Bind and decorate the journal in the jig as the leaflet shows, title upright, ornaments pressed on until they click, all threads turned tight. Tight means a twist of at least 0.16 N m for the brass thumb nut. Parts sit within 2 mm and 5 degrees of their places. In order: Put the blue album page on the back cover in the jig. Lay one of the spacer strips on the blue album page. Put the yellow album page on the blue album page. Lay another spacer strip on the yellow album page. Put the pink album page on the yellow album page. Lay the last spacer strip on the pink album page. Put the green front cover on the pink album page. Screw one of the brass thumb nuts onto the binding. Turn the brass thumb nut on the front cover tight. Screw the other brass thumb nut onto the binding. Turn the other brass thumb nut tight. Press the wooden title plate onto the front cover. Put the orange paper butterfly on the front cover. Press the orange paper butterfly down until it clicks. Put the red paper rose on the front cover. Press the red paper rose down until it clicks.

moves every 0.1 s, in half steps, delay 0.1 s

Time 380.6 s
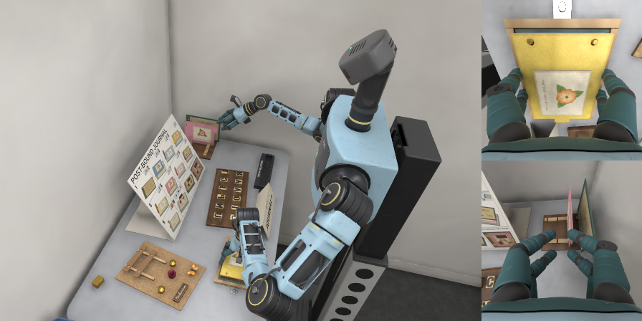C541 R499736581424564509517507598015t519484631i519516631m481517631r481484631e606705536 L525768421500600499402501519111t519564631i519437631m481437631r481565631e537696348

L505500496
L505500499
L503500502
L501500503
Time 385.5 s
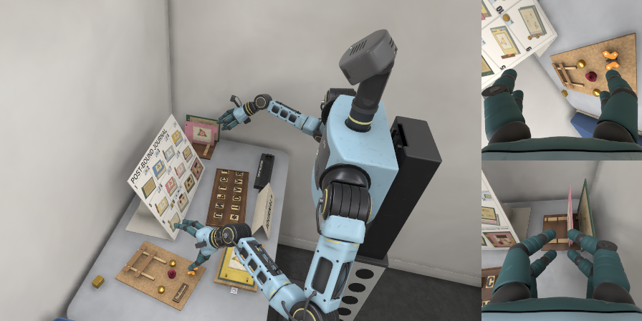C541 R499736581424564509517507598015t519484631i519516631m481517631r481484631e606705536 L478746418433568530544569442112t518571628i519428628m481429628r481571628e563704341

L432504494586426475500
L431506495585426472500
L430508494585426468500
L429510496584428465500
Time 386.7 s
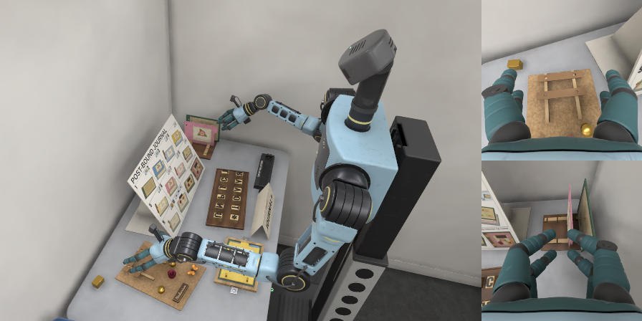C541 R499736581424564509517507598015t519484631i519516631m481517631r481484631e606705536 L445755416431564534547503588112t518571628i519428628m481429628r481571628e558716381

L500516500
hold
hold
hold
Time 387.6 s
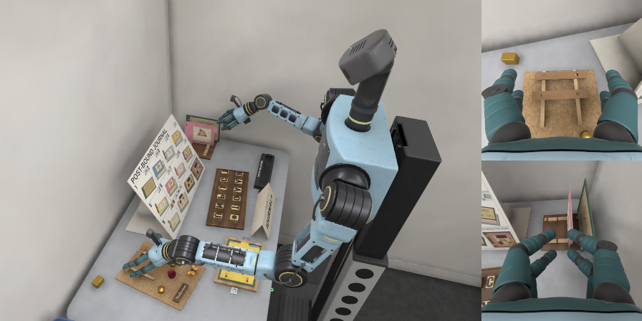C541 R499736581424564508517507598015t519484631i519516631m481517631r481484631e606705536 L443760416431564533543500590112t518571628i519428628m481429628r481571628e556715384

L496534500
L499526497500496500500
L499518497
hold
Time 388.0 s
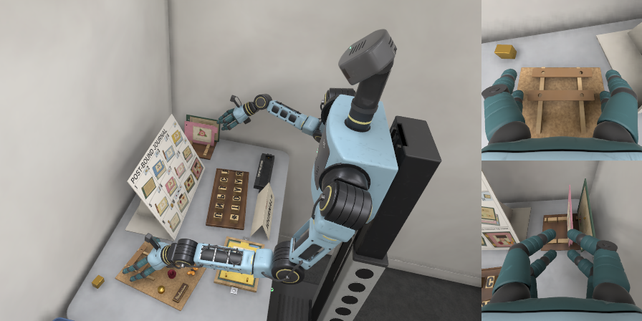C541 R499736581424564508517507598015t519484631i519516631m481517631r481484631e606705536 L442766416430565530540500592112t518571628i519428628m481429628r481571628e554715386

L501502498
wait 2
Lm500504501r500494502
hold
Lm500504501r500494502
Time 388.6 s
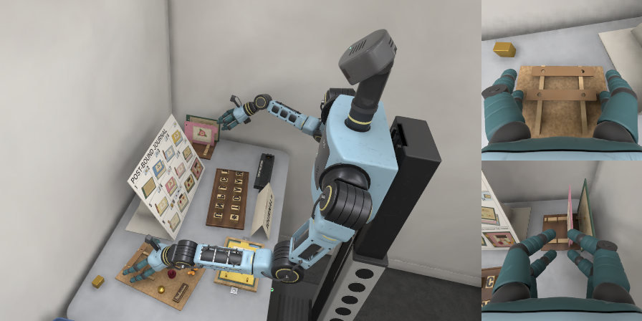C541 R499736581424564508517507598015t519484631i519516631m481517631r481484631e606705536 L442768416430564530539500592112t518571628i519428628m481429629r481571628e554714386

Lm500504501r500495501
Lm500504501r500495501
Lm500504501r500495501
Lm500505501r500494501
Lm500506501r500492502
Lm500506502
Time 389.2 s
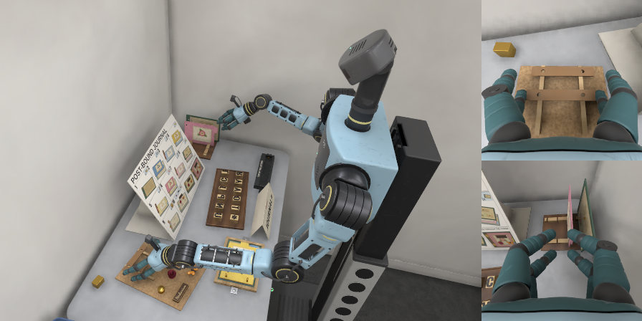C541 R499736581424564508517507598015t519484631i519516631m481517631r481484631e606705536 L442767416430564530539500592112t518571628i519428628m481435629r481562630e554714386

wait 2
L501494498
L501486498
L501472498
L504462498
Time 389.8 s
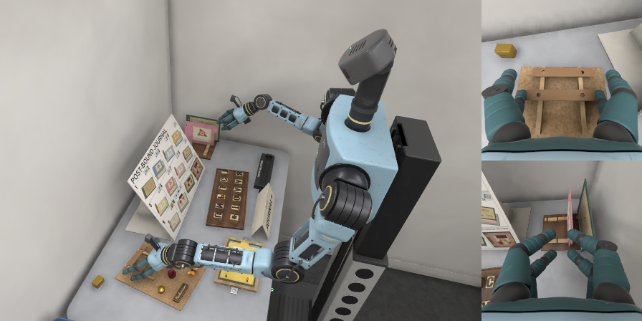C541 R499736581424564508517507598015t519484631i519516631m481517631r481484631e606705536 L442766416430564530539500592112t518571628i519428628m481435630r481562630e554715386

L518452497496502502500
L535446495488504505500e542510494
L566442494476506509500e571514492
L593444491468510512500
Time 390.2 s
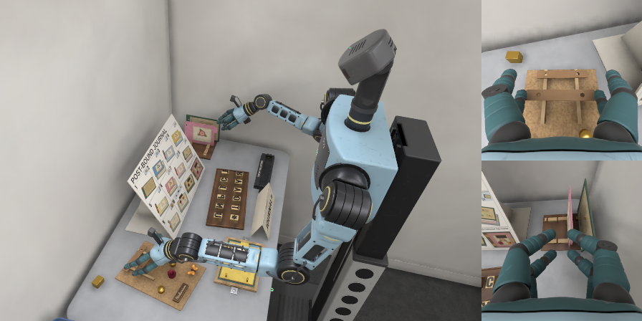C541 R499736581424564508517507598015t519484631i519516631m481517631r481484631e606705536 L445758415429565528540505591112t518571628i519428628m481435630r481562630e558716386

L622450489462518510500
L639458487460528509500
L648468483462540502500
R501498498 L647478480468550496500
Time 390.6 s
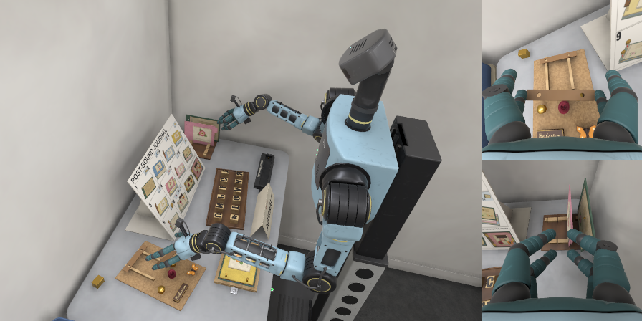C541 R499736581424564508517507598015t519484631i519516631m481517631r481484631e606705536 L466749413428566522549527583112t518571628i519428628m481435630r481562630e577718382

L642488482479560488500
L636498483489568482500e543454352
L624504485499572477500
L614508486508574474500
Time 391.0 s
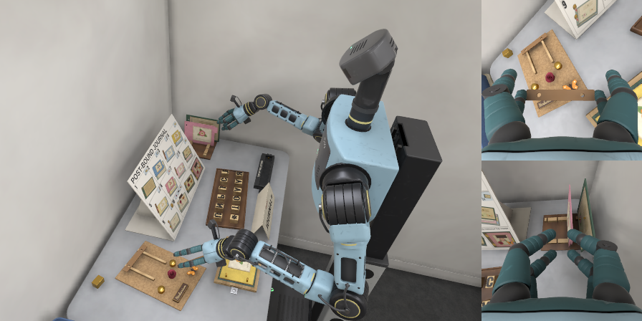C541 R499736581424564508517507598015t519484631i519516631m481517631r481484631e605705536 L491748411442573536576532557112t518571628i519428628m481435630r481562630e591713362

L600512486516574472500
L591518485520574472500
L582522485525570473500e459454426
L575526485527566474500e460472457
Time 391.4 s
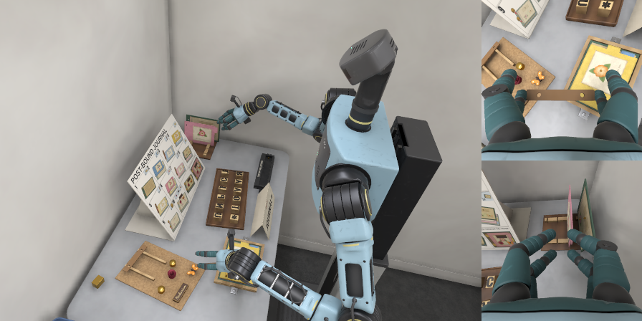C541 R499736581424564508517507598015t519484631i519516631m481517631r481484631e605705536 L509750409475576560597515520112t518571628i519428628m481435630r481562630e589702340

L564528488526558478500
L552532490524550482500
L536536493517534487500
L524538495511520493500
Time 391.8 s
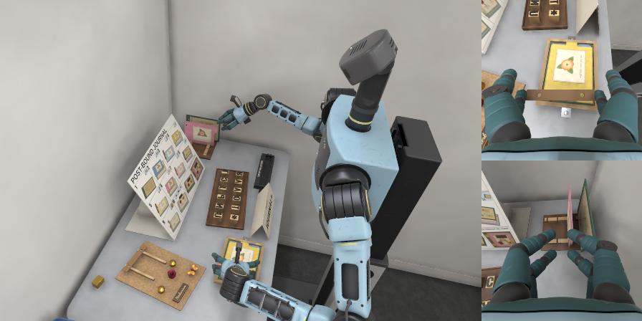C541 R499736581424564509517507598015t519484631i519516631m481517631r481484631e605705536 L520755408507567574599502488112t518571628i519428628m481435630r481562630e583699334

L513532498505510496500
L505522499
L504512498
hold
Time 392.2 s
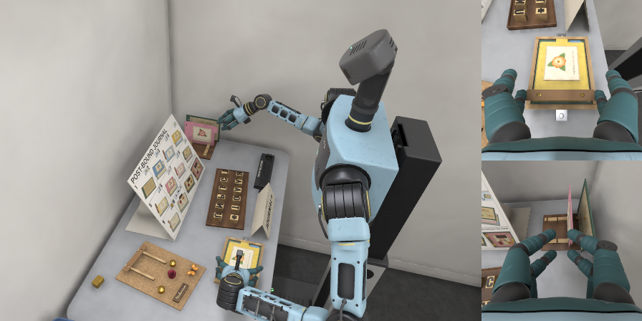C541 R499736581424564509517507598015t519484631i519516631m481517631r481484631e605705536 L522760408514564575598500482112t518571628i519428628m481435630r481562630e581701336

L501502498
hold
hold
L502502501
L502504504
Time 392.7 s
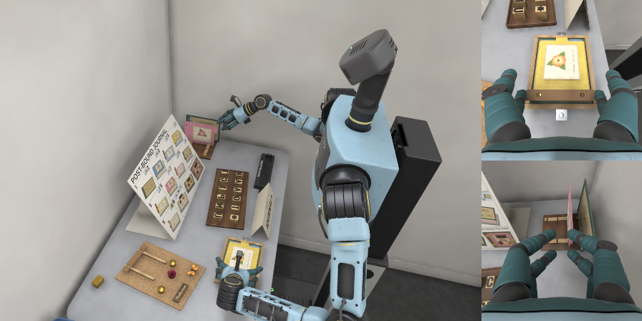C541 R499736581424564509517507598015t519484631i519516631m481517631r481484631e605705536 L522761408514564575598500482112t518571628i519428628m481435630r481562630e580701336

hold
L502504501
L503506499
L503510499
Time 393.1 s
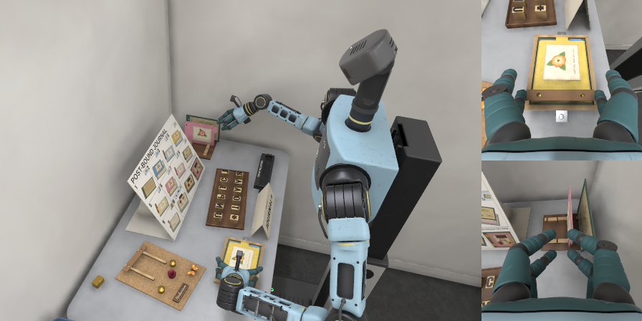C541 R499736581424564509517507598015t519484631i519516631m481517631r481484631e605705536 L522762408514564575598500482112t518571628i519428628m481435630r481562630e580701337

L503512499
L503512499
L502508501
hold
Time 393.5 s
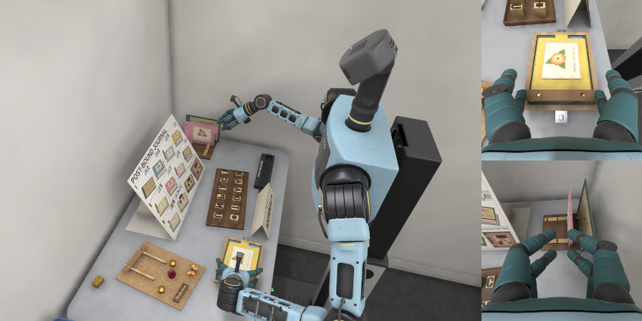C541 R499736581424564509517507598015t519484631i519516631m481517631r481484631e605705536 L522764408514564575598500482112t518571628i519428628m481435630r481562630e580702337

L500502500
L498502499
L499502497
L503502495
L505502496
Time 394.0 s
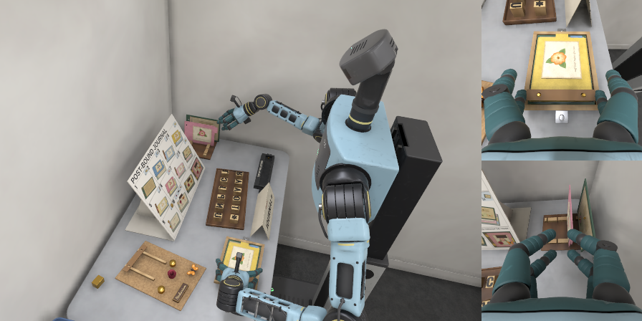C541 R499736581424564509517507598015t519484631i519516631m481517631r481484631e605705536 L522764408514564575598500482112t518571628i519428628m481435630r481562630e580702338

L505502499
L503502502
L500500504
L496500502
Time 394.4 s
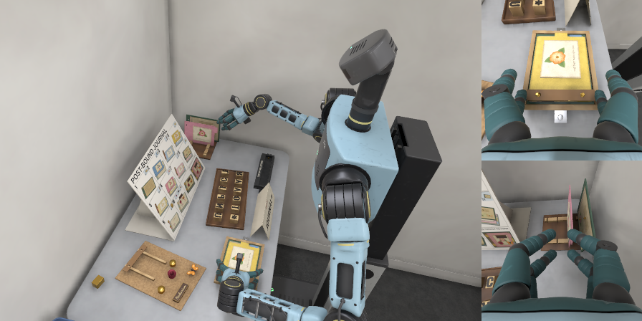C541 R499736581424564509517507598015t519484631i519516631m481517631r481484631e605705536 L523765408514564575598500482112t518571628i519428628m481435630r481562630e580702338

L496500500
L499500495
L501500494
L502504497
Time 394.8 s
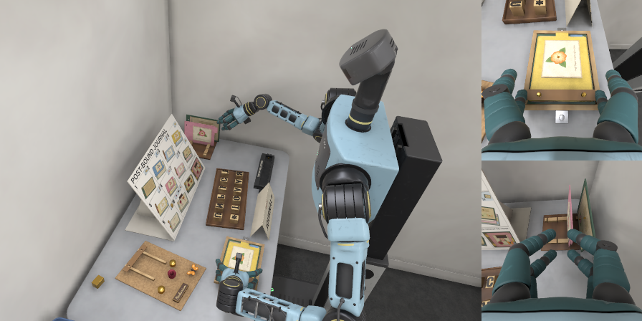C541 R499736581424564509517507598015t519484631i519516631m481517631r481484631e605705536 L522765408514564575598500482112t518571628i519428628m481435630r481563630e580702338

L504508500
L503512502
L502510501
hold
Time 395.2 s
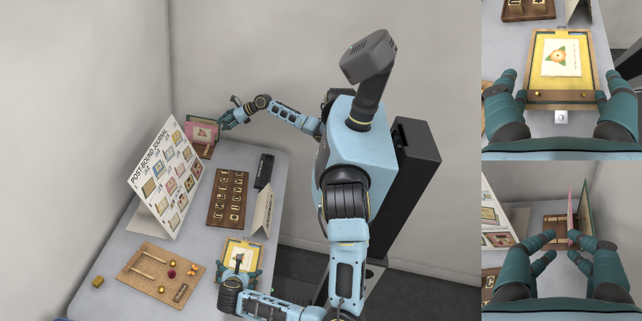C541 R499736581424564509517507598015t519484631i519516631m481517631r481484631e605705536 L522766408514564575598500482112t518571628i519428628m481435630r481562630e580703338

L503502499
hold
hold
L501500498
hold
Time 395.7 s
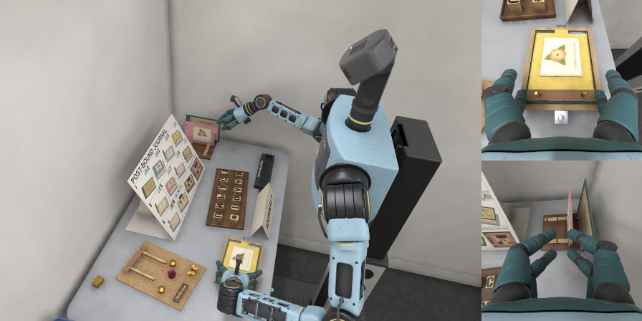C541 R499736581424564509517507598015t519484631i519516631m481517631r481484631e605705536 L522767408514564575598500482112t518571628i519428628m481435630r481562630e580703339

hold
Lm500503501r500497501
Lm500499500r500499500
Lt500502499i500498499m500498500r500502500
Lt500504498i500496498m500496500r500504500
Lt500501499i500499500
Li500501501
hold
Rm500499500
R498504503502500501500 Li500501500
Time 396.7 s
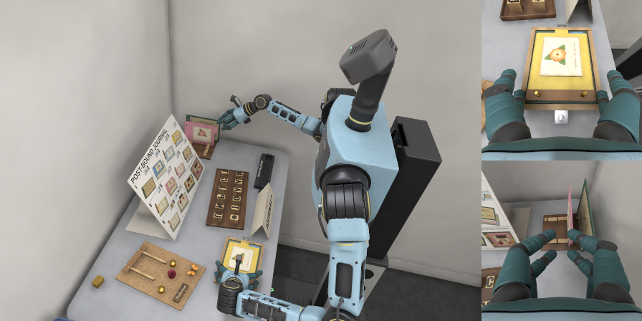C541 R499736581424564509517507598015t519484631i519516631m481517631r481484631e605705536 L522767408514564575598500482112t518572627i519427628m481430630r481567630e580703339

R492510507
R482522515504500500500
R475532523
R472536525504500500500
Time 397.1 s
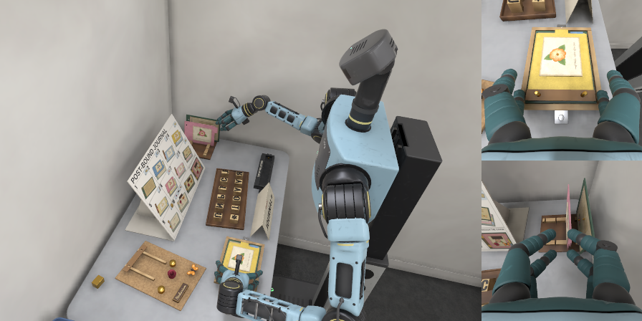C541 R497738583424564509517506598015t519484631i519516631m481516631r481484631e604705536 L522767408514564575598500482112t518572627i519428628m481430630r481567630e580703339

R471536523504498500500
R471534515
R472532509503500499500
R474528506
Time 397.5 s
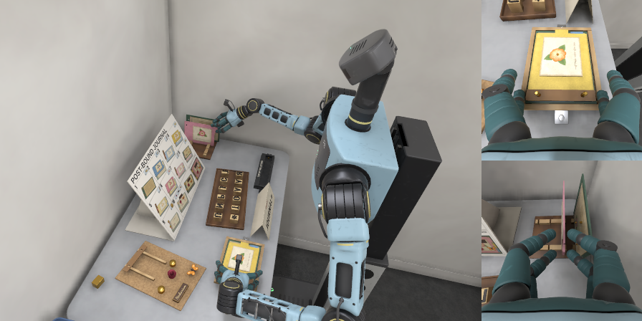C541 R491745587424564510516504599015t519484631i519516631m481516631r481484631e597705537 L522767408514564575598500482112t518572627i519428628m481430630r481567630e580703339

R475524504
R480518503
R486512501
hold
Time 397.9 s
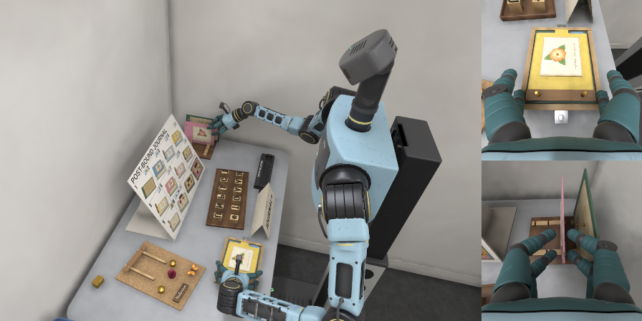C541 R487749588424564511516503599015t519484631i519516631m481515631r481484631e591705537 L522767408514564575598500482112t518572627i519428628m481430630r481567630e580703339

hold
hold
hold
Rt500506500i500495500m500495500r500505500
hold
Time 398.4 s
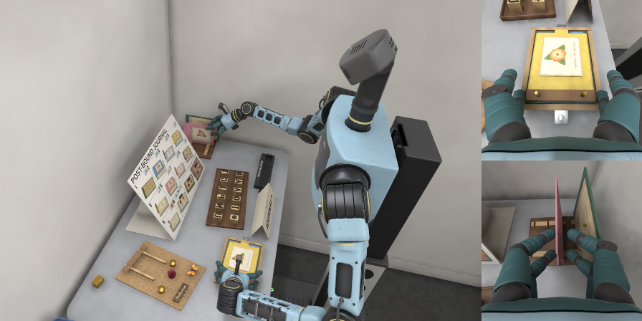C541 R486750588424564511516503599015t519484631i519516631m481515631r481484631e589705537 L522767408514564575598500482112t518572627i519428628m481430630r481567630e580703339

Rt500506500m500494500r500505500
Rt500506500i500495500m500494500r500505500
Rt500506500i500495500m500495500r500505500
Rm500497500r500505500
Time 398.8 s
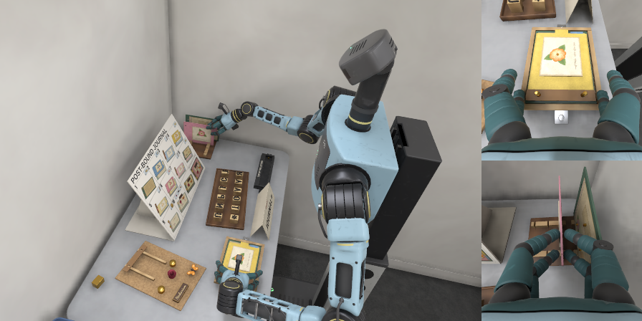C541 R486750588424564511516503599004t519491631i519511631m481510631r481489631e589705537 L522767408514564575598500482112t518572627i519428628m481430630r481567630e580703339

Rt500500499i500495500m500499499r500505500
Rt500506497i500493497m500490496r500506497
Rt500514492i500482490m500479489r500517490
Rt500521488i500473482m500470481r500526482
Rt500522487i500472481m500469479r500527481
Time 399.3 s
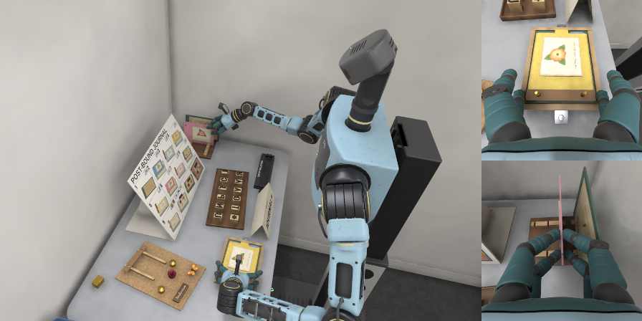C541 R486750588424564511516503599000t519494631i519507631m481508631r481495630e589705537 L522767408514564575598500482112t518572627i519428628m481430630r481567630e580703339

R501498498t500521488m500469480r500526482
hold
Rm500470480
Rr500526483
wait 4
R501494498 L503490499t500503499i500498499m500495497r500505498
R502486497502500501500 L503480499t500502499m500495496r500508496
R502472497504500500500 L502460501499502502500m500496497
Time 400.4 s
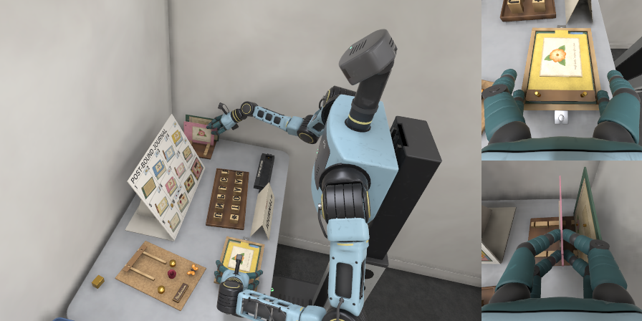C541 R486750588424564511516503599000t519494631i519506630m481507631r481495630e589705537 L522766408514564575598500482112t518574627i519428628m481428629r481569629e580703338

R501456494 L501446503499504506500r500504498
R501438494503500499500 L497436510499512518500
R502420497503500499500 L496434519501520535500
R501404498 L493438533501534556500
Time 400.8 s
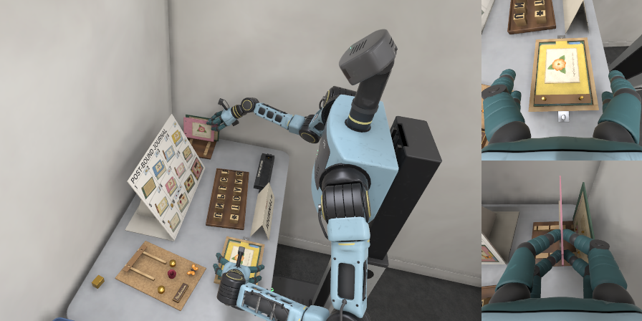C541 R486742587424564512516501599000t519494631i519506630m481507631r481495630e591704538 L522757409513566574597506478112t518574626i519427627m481426626r481574626e581700335

R501394498 L491444543500544573500
R502392492502500501500e510480527 L489448551498552584500
R503392483503502502500 L485450554495556589500
R505396466511506501500 L487450555492560590500
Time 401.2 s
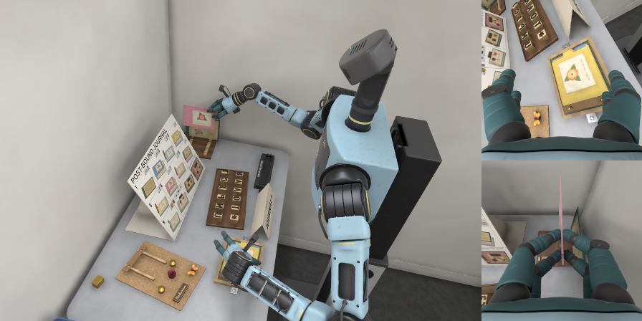C541 R486724586424564513517499599000t519494631i519506630m481507631r481495630e593702541 L520747417502570571577544454112t518574626i519427627m481426626r481574626e580698333

R506402446515508502500 L487452555490560591500
R508410422520510502500 L487452555485560591500
R510420402522510501500 L487452555482560589500e466510511
R511430387523510499500 L487452555477562586500e460514518
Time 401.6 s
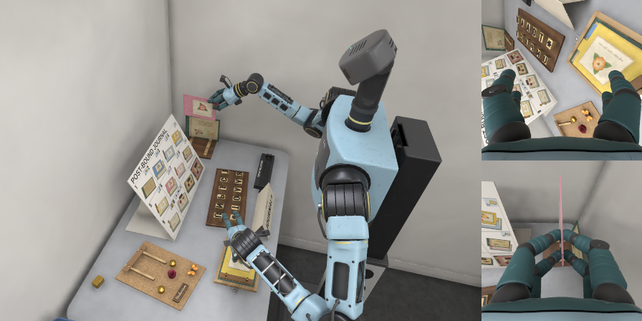C541 R487708577425562523522490597000t519494631i519507630m481507631r481495630e596701542 L517739427488573567522568430112t518574626i519427627m481426626r481574626e576698333

R513440381522506498500 L487452555472562585500e455518523
R513452376516500496500 L487452555469562583500
R512462373511494493500 L487452555465562581500
R513472372504484489500 L487452555462562579500
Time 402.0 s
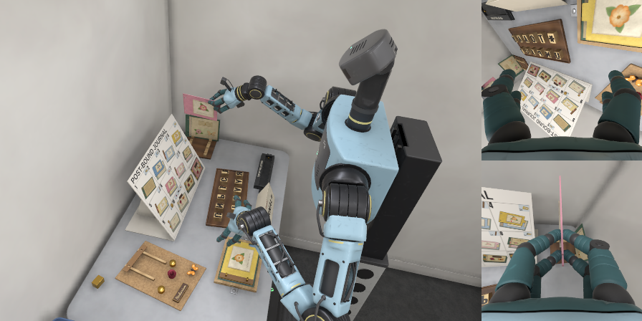C541 R489698557427560533524478594000t519494631i519507630m481507631r481495630e596703539 L514731436474575561462550423112t518574626i519426627m481426626r481574626e568701336

R512482373495476485500 L487454555460562578500
R512492378485468482500e465498496 L487454555455562578500
R512500385477462480500e464498495 L488452558450562575500
R511504396471458479500t500520489i500472480e466500495 L486452557447560573500
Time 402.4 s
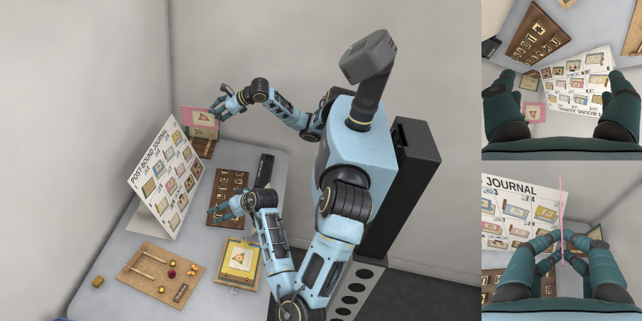C541 R491695535429567521510480597000t519494631i519506630m481507631r481495630e590704538 L511723446460574555421503439112t518574626i519426627m481426626r481574626e556704344

R509508408466454478500 L486452557444560570500
R507512423462454478500 L487452555441560568500
R506516437461454480500 L487454555438560564500
R505516443458454481500 L487456555436558560500
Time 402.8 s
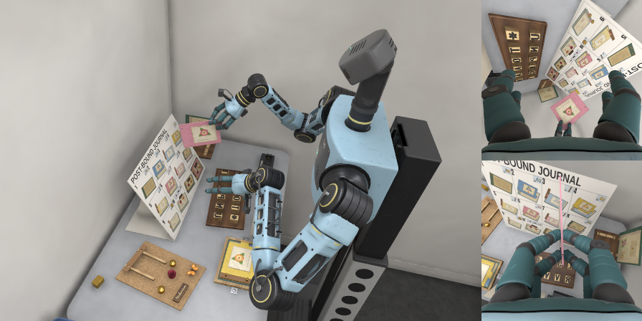C541 R493697520436577490484499599000t519494631i519507630m481507631r481495630e585704537 L508715456447572546415452478112t518574626i519426627m481426626r481574626e540703357

R505516447458454481500 L485462554438554557500
R505518447460454482500 L482474547448544546500e443464569
R505522447459456483500 L480486539460534535500e462472550
R504528445458456485500 L481498526476520521500e479482529
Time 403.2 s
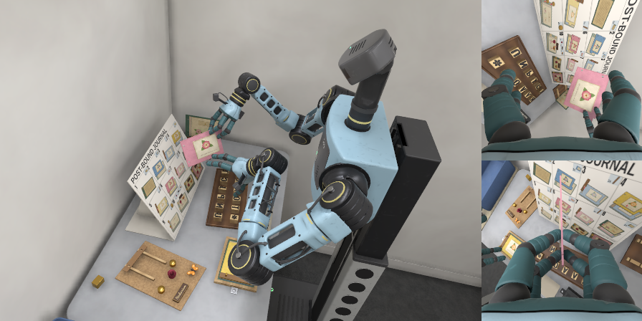C541 R493700510453577456459525588000t519494631i519507630m481507631r481495630e580705534 L505709465438568539436427524112t518574626i519426627m481426626r481574626e526697371

R504534445458458485500e480496495 L487504515488510509500
R504538445458458485500e479494497 L493506505496504502500
R505542447458460485500e474496492
R504540449461462487500e472494493
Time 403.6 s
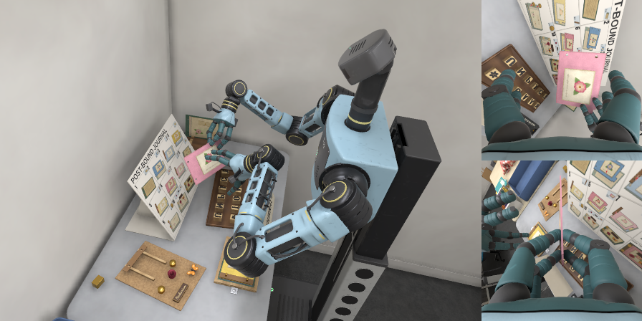C541 R494706500475565428443550565000t519494631i519507630m481507631r481495630e577705532 L502710468436567537442426534112t518574626i519426627m481426626r481574626e523694375

R503538454466466487500e470492492
R502528464474472490500e472492493
R503520474481480494500
R504510484
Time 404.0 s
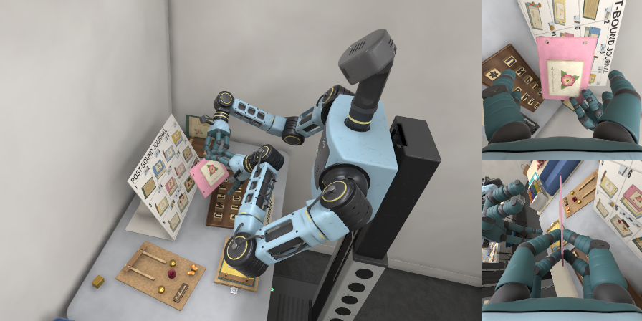C541 R495712492495550414437565542000t519494631i519507630m481507631r481495630e572704531 L502710468436567538442426534112t518574626i519426627m481426626r481574626e523694375

R502504492496496500500
hold
R501498498
L501500498
hold
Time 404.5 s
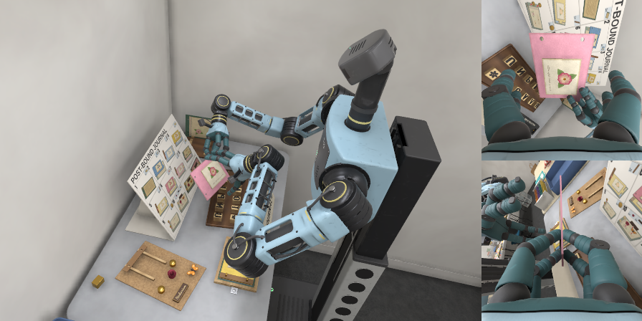C541 R495713491498547412436567537000t519494631i519507630m481507631r481495630e570704530 L502710468436567538442426534112t518574626i519426627m481426626r481574626e523694375

L496506502
L490512506499500502500
L481522510
L473528515499500502500
L471532515
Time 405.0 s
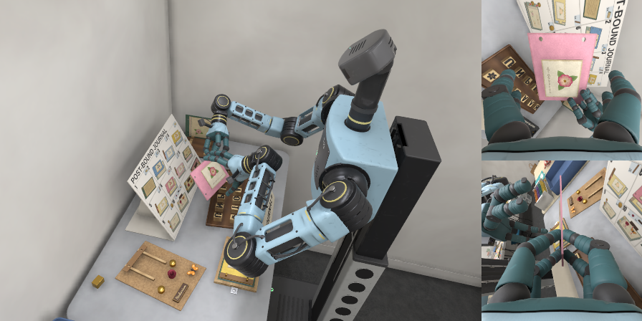C541 R495713491498547412436567538000t519494631i519507630m481507631r481495630e570704530 L500712469436567537443426534112t518574626i519426627m481426626r481574626e523694376

L472532516
L476528514
L481522510
L485516505
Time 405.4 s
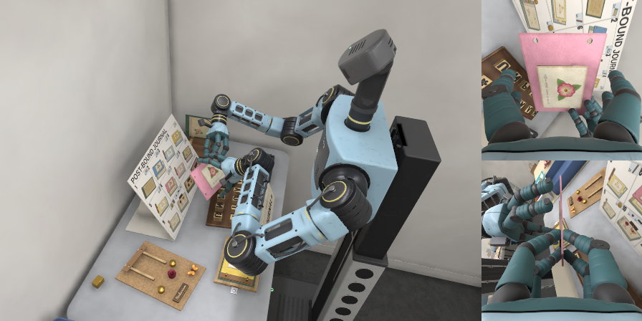C541 R495713491498547412436567538000t519494631i519507630m481507631r481495630e570704530 L495718472435567537443426535112t518574626i519426627m481426626r481574626e523695377

L491510504
hold
L500502500
Ri500471480r500525484
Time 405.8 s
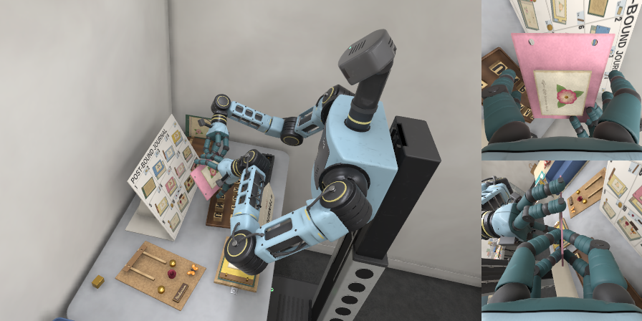C541 R495713491498547412436567538000t519494631i519507630m481507631r481495630e570704530 L493720473435567537443426535112t518574626i519426627m481426626r481574626e523695378

hold
hold
L501498498t500488505i500511504m500512505r500488505
Lt500496501i500506502m500505502r500495502
Lt500496502i500505502m500504502r500496502
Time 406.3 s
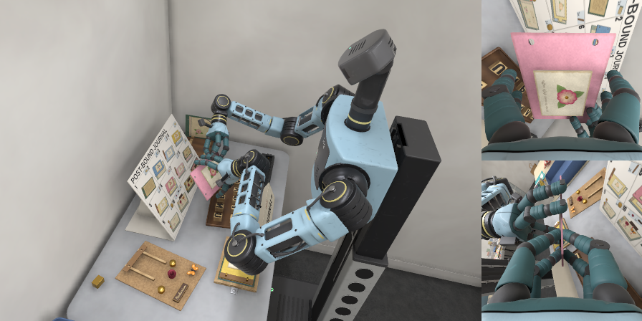C541 R495713491498547412436567538000t519494631i519507630m481507631r481495630e570704530 L493720473435567537443426534112t518569629i519430629m481430628r481570628e523695377

Lt500495502i500506502m500506502r500494502
Lt500492503i500509503m500509503r500491503
Lt500490503i500511504m500512504r500488504
Lt500497501i500505502m500505502r500495502
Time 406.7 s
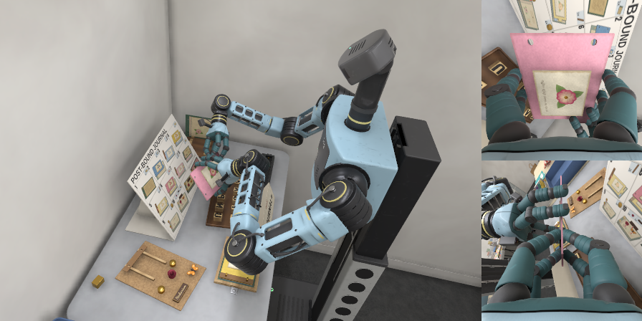C541 R495713491498547412436567538000t519494631i519507630m481507631r481495630e570704530 L493720473435567537443426534112t518564631i519436630m481436630r481565630e523695378

Lt500495502i500509503m500508503r500491503
Li500510503
hold
Rt500510495i500484491m500484492r500513493 Li500509502
Rt500499500i500499500m500501500r500501500
Rt500498500i500502500m500502500r500498500
Rt500496500i500504500m500504500r500496500
Rt500492500i500508500m500507500r500492500
Rt500492500i500509500m500508500r500491500
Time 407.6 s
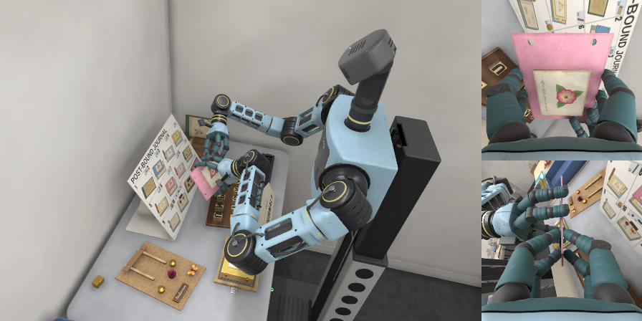C541 R495713491498547412436567538001t519492631i519510631m481510631r481492631e570704530 L493720473435567537443426534111t518564631i519437631m481436631r481564631e523695377

Ri500505500m500505500r500494500
Rm500502500
R503498499
R502498501e500494509
